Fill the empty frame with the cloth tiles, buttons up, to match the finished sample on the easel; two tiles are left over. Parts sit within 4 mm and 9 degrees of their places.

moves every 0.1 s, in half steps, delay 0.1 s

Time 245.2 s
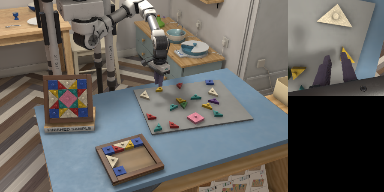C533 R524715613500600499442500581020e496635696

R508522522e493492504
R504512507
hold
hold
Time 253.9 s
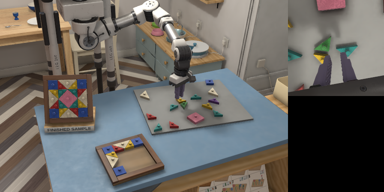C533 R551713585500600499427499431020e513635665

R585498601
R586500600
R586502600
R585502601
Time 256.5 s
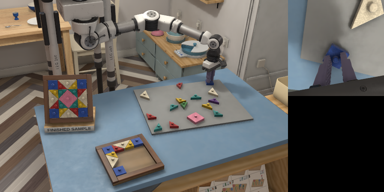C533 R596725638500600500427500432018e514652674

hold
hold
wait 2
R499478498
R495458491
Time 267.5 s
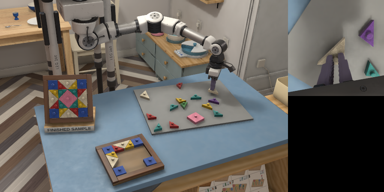C533 R594719610500600500463500407010e518649659

R451472432501508502500
R435482411500512500500
R428490401500520500500
R425494398498526501500
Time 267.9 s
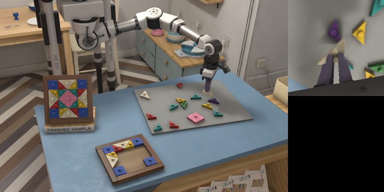C533 R582714594500600500457500410010e517643657

R427498397498532501500
R427498397500536500500
R425498398500536500500
R425500398500536500500
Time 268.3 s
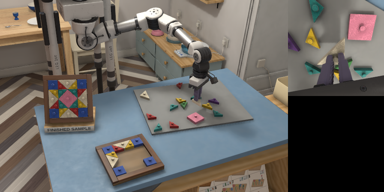C533 R566713572500600500436500423010e518641649

R428500399498536501500
R427500397498536501500
R425500398500536500500
R425500398500536500500
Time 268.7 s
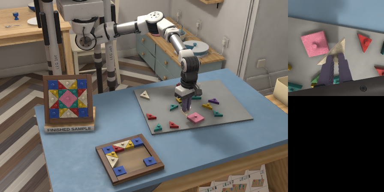C533 R549713550500600500417500444010e519641636

R427500397500536500500
R427500397500536500500
R425500398500536500500
R425498398498536501500
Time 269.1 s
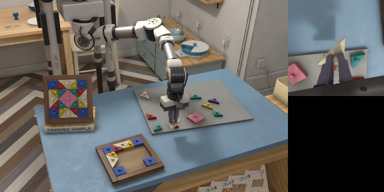C533 R533713527500600501405500469010e517643618

R427498397498536501500
R427500397499534498500
R425500398499534498500
R425500398499532498500
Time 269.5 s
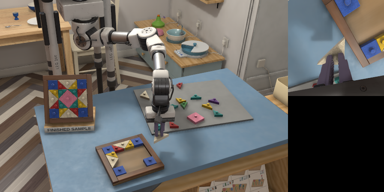C533 R517713505500600500400500495010e510646597

R428502401500524500500
R433506408500516500500
R444506421499510498500
R456508438499506498500
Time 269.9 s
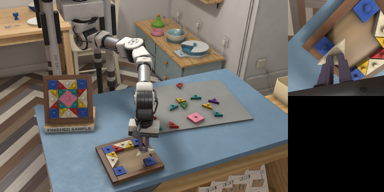C533 R501714484499600501401499512010e495650576

R471510459
R482514476
R494514490
R499512496
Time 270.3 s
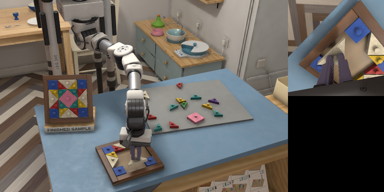C533 R495716476500600501401500513010e484654566

R500508500
R500506500
hold
hold
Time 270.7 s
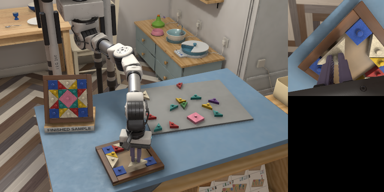C533 R495718476500600500401500513010e483655566

hold
R497510500
R494520500
R494522500
R499520498
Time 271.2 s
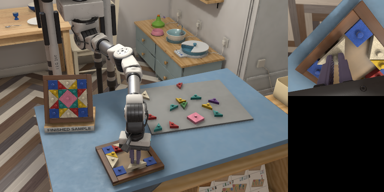C533 R495721476500600500401500513010e483656565

R502516496
R502512496
R503508497
R502506499500500500510
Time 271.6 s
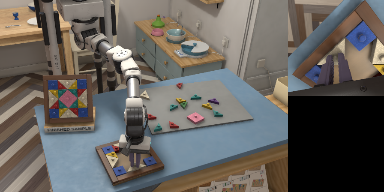C533 R495724475500600500401500513010e482658565

hold
hold
hold
hold
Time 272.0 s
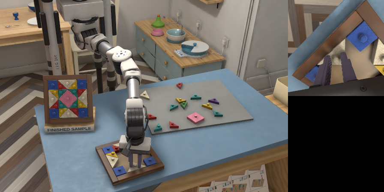C533 R495724475500600500401500513020e482659564

hold
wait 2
R500480503
R501462510
R504458533
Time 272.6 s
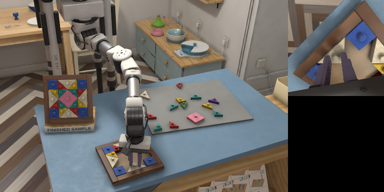C533 R495720476500600500401500513020e484656566

R508466559
R511478590
R510486614
R509492629501502502500
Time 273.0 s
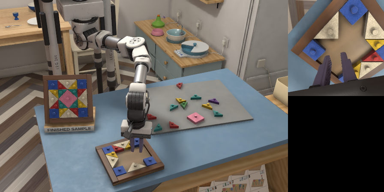C533 R496715491501600500401501513020e496650578

R510496630
R511498632501502502500
R511498632
R510498630501502502500
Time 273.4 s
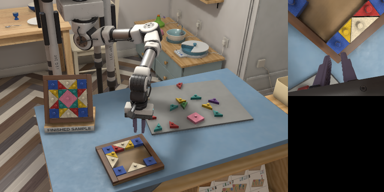C533 R499714519501600499401501515020e512642604

R510498630503502503500
R510498630503502503500
R510498630501502502500
R511498632501502502500
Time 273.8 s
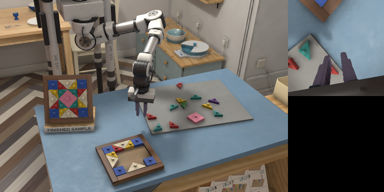C533 R501714547500600500401500516020e518637631

R511498632501502502500
R512498629501504502500
R512500629
R511504624
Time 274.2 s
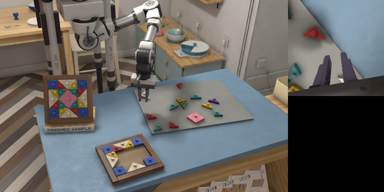C533 R504713575500600500402500519020e514634659

R510508617
R508516600
R506522579
R504524549
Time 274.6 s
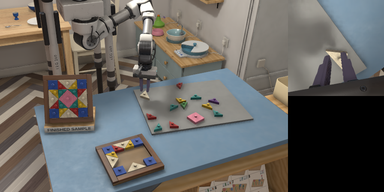C533 R506716600500600500402500519020e502634688

R502522524
R501514507
hold
R500500500
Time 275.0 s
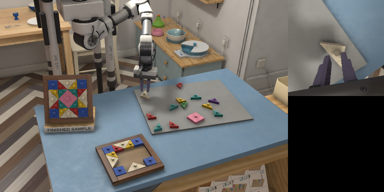C533 R506719603500600500402500519020e501635690

hold
R500500500
R497510500
R496520498
R496522498
R497520500
